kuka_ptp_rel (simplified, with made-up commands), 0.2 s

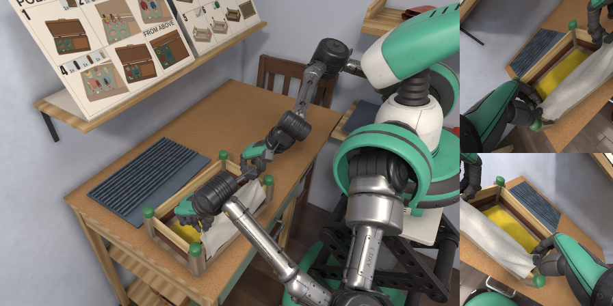R joints 117 -17 -93 89 75 -89 104, 350 238 944, -10 0 -99, 99 6 -10, 0, tips 17 55 119, 22 67 128, 4 64 125, -10 43 56, -22 42 51. L joints -25 58 60 122 81 -90 -7, 364 455 944, -12 2 -99, -97 22 12, 0, tips 17 -43 123, 23 -57 124, 4 -52 125, -10 -42 56, -22 -41 51. Torso joints 197. Base. Camera 35 800 1585, 44 -62 -65, -81 -58 0

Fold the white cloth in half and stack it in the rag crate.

R: PTP_REL {A1 -3.31, A2 0.94, A3 -0.15, A4 -1.48, A5 -3.23, A6 0.01, A7 -2.32}
L: PTP_REL {A1 0.10, A2 3.03, A3 -3.55, A4 -2.24, A5 -0.47, A6 3.71, A7 0.92}
